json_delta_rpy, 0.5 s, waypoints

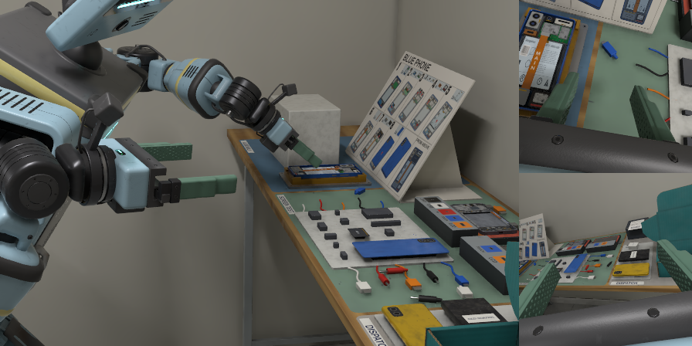R 373 -395 297, 85 52 -7, 52 -85 -8, 110. L 530 437 85, 75 16 -64, 21 -98 0, 59. Base. Camera 471 -1390 585, -3 96 -28, 100 3 1

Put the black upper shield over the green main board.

{"right": {"position": {"x": 0.1, "y": -0.1, "z": -0.2}}, "left": {"position": {"x": 54.9, "y": -177.4, "z": -0.8}, "rotation": {"roll": -0.2, "pitch": 0.3, "yaw": 0.1}, "grip": 0.53}, "base": {"forward": 0.0, "left": -0.1, "turn_left": 0.0}}
